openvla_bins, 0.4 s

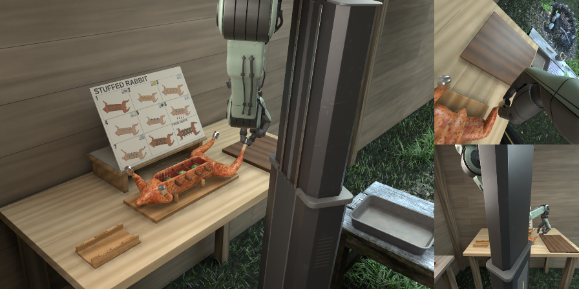R 114 -18 1641, -35 94 -7, 68 30 67, 8, tips 20 37 149, 21 74 151, 8 53 83, -14 50 74. Base. Camera 839, 4 -90 -44

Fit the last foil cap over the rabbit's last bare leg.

124 143 129 128 128 128 0 128 128 128 128 128 128 128 128 128 128 128 128 128 128 128
